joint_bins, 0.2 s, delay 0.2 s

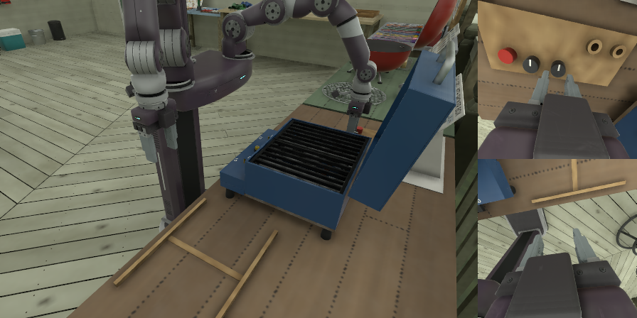R joints 57 9 20 133 1 19 -57, 199 -397 216, 0 1 -100, 0 -100 -1, 60. L joints 9 66 0 81 0 33 -10, 535 260 70, 0 0 -100, -1 -100 0, 34. Torso joints 723. Base. Camera 674 -804 594, -43 70 -56, 85 52 0

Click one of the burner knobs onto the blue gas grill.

128 128 128 128 128 128 128 164 128 129 128 127 128 128 128 91 128 128 128 128
